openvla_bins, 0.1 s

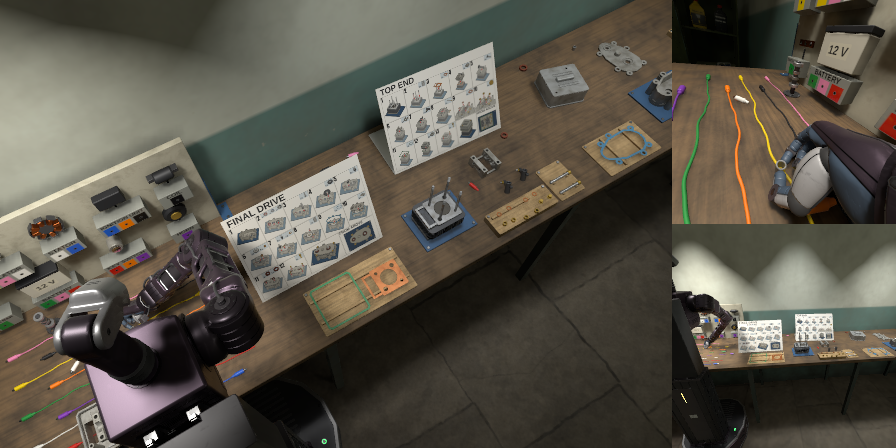R -593 309 1466, -10 84 54, -96 -22 17, 4, tips 14 26 91, 15 48 92, 5 36 63, -8 34 56, -18 33 50. Base. Camera 1407, -5 -48 -88

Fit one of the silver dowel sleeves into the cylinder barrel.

128 128 128 128 128 128 1 128 129 128 128 127 128 128 128 128 128 128 128 128 128 128 128 128 128
